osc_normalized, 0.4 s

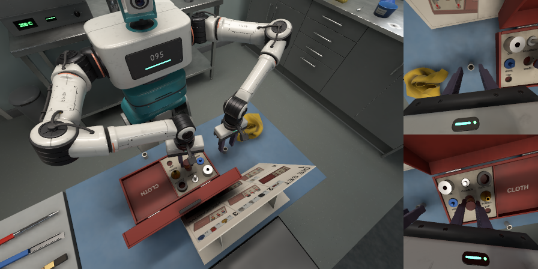R 403 -57 77, 0 0 -100, -40 -92 0, 28. L 422 140 56, 0 0 -100, -5 -100 0, 49. Base. Camera 697 -199 783, -45 32 -83, 56 83 2

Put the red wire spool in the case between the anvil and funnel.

[-0.002, 0.016, -0.122, 0.000, 0.000, 0.000, 1.00, 0.000, 0.000, 0.000, 0.000, 0.000, 0.000, 0.24, 0.000, 0.000, 0.000]
